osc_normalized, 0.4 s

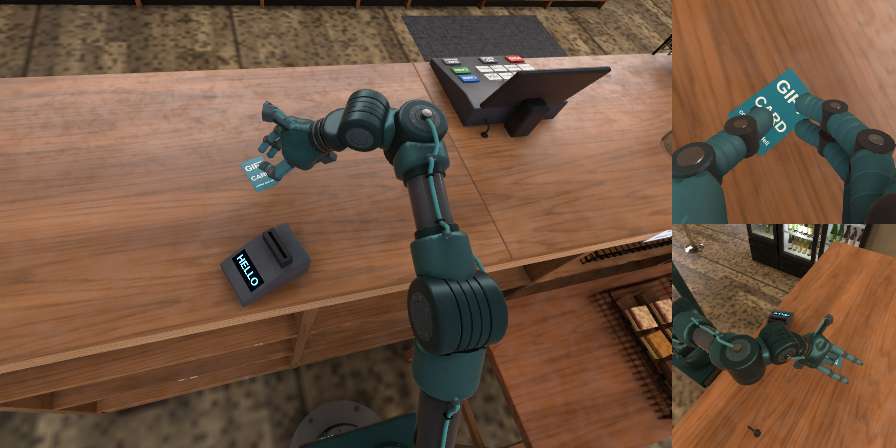R 690 186 66, 37 58 -72, 92 -34 19, 15, tips 0 -18 144, 35 102 129, 12 16 146, -12 16 146, -35 102 129. Camera 212 250 654, 44 -24 -86, -24 -96 15

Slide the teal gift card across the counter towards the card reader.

[0.045, 0.069, -0.184, -0.021, 0.013, 0.128, 0.75, 0.000, 0.000, 0.000, 0.000, 0.000, 0.000, 0.000, 0.000, 0.000, 0.000, 0.000, 0.000, 0.000, 0.000, 0.000]
